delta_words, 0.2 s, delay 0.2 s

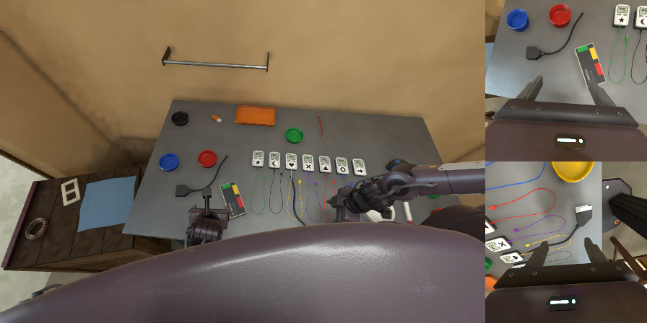R 303 700 197, -20 98 4, -28 -2 -96, 72. L -111 678 203, -11 83 54, 99 13 -1, 92. Base. Head -12 60. Camera 839, 0 87 50, 100 0 0

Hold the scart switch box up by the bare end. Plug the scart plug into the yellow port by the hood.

R left 13 down 8 near 23 tipnear 2 ccw 2 tipright 8 L right 37 down 15 away 5 tipnear 5 ccw 6 tipright 3 B500500500
